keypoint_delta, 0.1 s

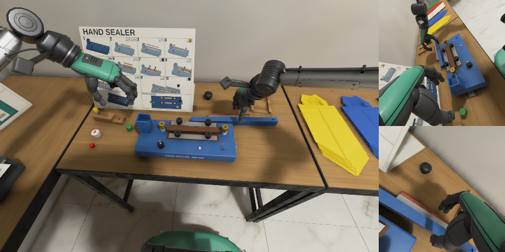R 180 444 408, 0 99 -14, 2 14 99, 55, tips 15 12 124, 24 82 125, 7 82 125, -10 40 66, -22 40 59. L -217 320 347, 0 100 0, -99 0 -13, 67, tips 15 -7 124, 24 -89 125, 6 -90 125, -10 -40 66, -21 -39 59. Base. Head 4 43. Camera 494, -1 79 61, 100 1 0

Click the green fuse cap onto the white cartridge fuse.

R500500500500499496500501504t500500500i500500500m500500500r500500500l500500500 L495500506526500497476500502t500487500i500514500m500512500r500500500l500500500
